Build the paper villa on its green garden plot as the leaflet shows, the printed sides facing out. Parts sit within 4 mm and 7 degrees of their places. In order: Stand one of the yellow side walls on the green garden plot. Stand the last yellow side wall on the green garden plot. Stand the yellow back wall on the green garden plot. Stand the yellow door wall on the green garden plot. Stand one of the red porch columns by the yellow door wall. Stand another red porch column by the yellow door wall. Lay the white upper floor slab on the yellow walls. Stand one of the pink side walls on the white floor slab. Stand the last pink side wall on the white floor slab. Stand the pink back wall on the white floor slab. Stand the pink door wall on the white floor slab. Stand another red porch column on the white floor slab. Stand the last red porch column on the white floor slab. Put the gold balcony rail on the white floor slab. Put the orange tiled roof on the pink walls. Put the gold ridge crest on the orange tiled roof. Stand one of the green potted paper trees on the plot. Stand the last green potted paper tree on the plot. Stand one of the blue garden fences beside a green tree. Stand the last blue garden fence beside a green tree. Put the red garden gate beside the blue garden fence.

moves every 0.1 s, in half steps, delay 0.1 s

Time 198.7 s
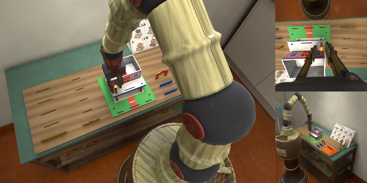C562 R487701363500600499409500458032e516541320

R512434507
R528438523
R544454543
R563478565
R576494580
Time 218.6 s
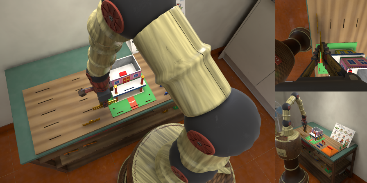C562 R475708342499600499458500591003e507544311

R604472557
R599476560
R590484563
R570496567
R547510567
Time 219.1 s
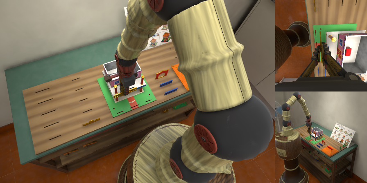C562 R501703358499600499458501591003e523540316

R521520558
R503524547
R497524526
R498520509
R499512498
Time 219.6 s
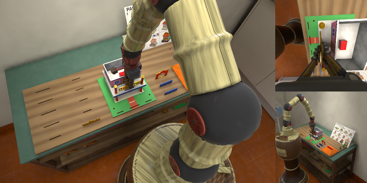C562 R505708370500600499458501591003e525545325

R501502496502502499500
hold
hold
hold
hold
hold
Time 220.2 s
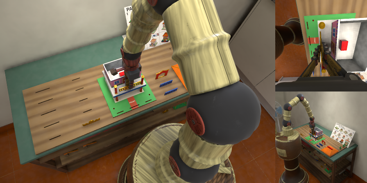C562 R505709370500600500458501591003e524547326

R499498498
R499498496
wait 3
R500498500500498500500
hold
R500500500
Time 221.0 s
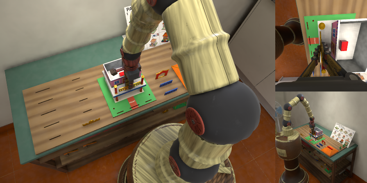C562 R505710370500600500458501591003e524547327

R499500498
R499504498
R501504498
R503506497
R504508499
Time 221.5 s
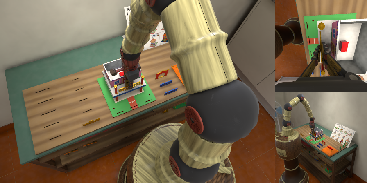C562 R504711370501600499458501591003e523548327

R502508499
R502506499
hold
hold
hold
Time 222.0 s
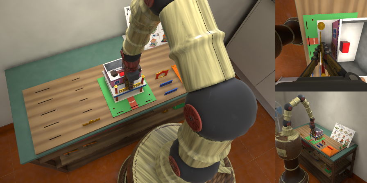C562 R505713370500600499458501591003e523549329

hold
R499498498500500500516
hold
hold
hold
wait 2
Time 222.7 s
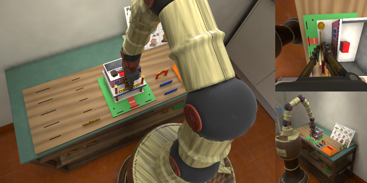C562 R505713370500600499458501591014e523549329

hold
hold
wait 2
R501484498500500500512
R501468498
R502444499
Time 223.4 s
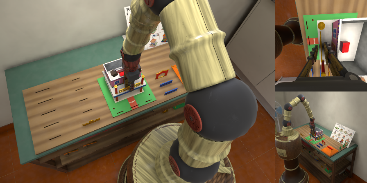C562 R505712370500600499458501591022e523549329

R508432498
R520428505
R535438513500500500500
R557454523
R574470532
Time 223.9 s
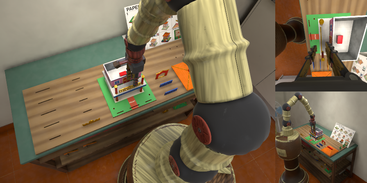C562 R510697372500600500458500591034e529540320

R591488540
R600502543
R607510544
R607512546
R607514544501500498500
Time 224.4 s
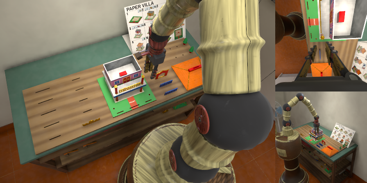C562 R533696383499600499458500591034e540540324

R607514544
R607514544
R605514546
R605514546
R607514544
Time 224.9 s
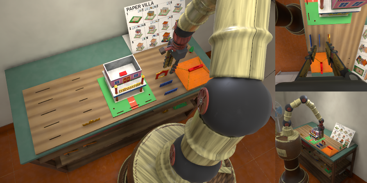C562 R559700395499600499458500591034e553545333

R607516544
R607516544
R605514544
R605514544
R597518540
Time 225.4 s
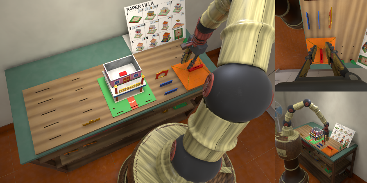C562 R586704407499600499458500591034e568553341

R588524537
R569532528
R547538519
R526534509
R509524502
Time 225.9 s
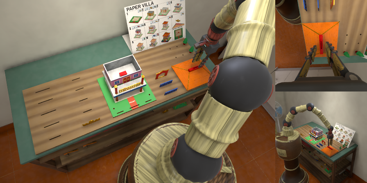C562 R603712414499600499458500591034e579564348

R501510498
hold
hold
R499506498502500499540
R499518498500500500540
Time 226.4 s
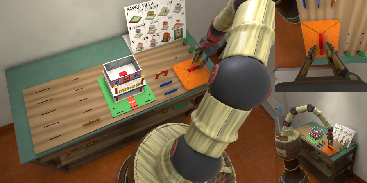C562 R604715415500600500458500591034e580567349

R499530498500500500540
R499534498500500500540
R499530498502500499538
R499522498
R499510496
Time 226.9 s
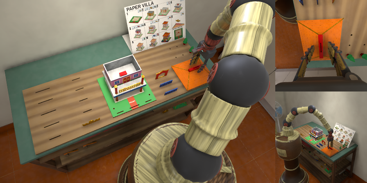C562 R604723415500600500458500591057e581572352

hold
hold
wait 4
R501498498500500500460
R501498498500500500460
R499496498500500500460
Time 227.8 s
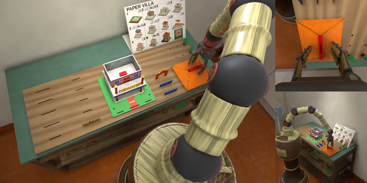C562 R604724415500600500458500591075e581573353

hold
R499496496500500500460
R501496496500500500460
R501496496500500500460
R501496498500500500462
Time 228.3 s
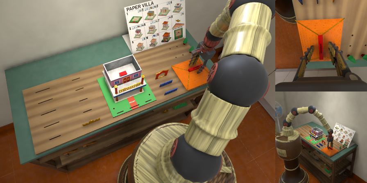C562 R604724415500600500458500591051e581573353

hold
hold
R499496498
hold
hold
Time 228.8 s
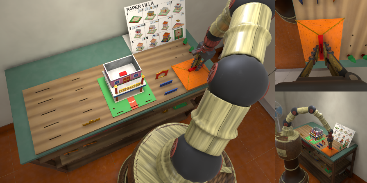C562 R604724415500600500458500591016e581573353

R499496498502500499496
hold
hold
R501496496500500500500
hold
hold
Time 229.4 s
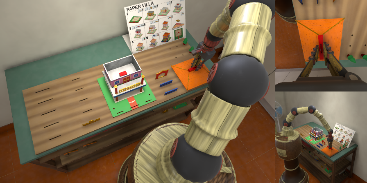C562 R604724415500600500458500591016e581573353

R499496498
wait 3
R501486498
R501472498
R501448498
R499432496
R498408499
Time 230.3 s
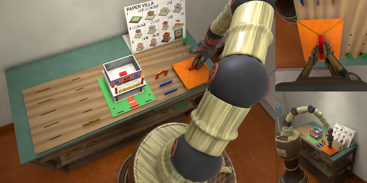C562 R604720415500600500458500591016e580569351

R492396494
R479392494
R463402488
R441420484
R425434480
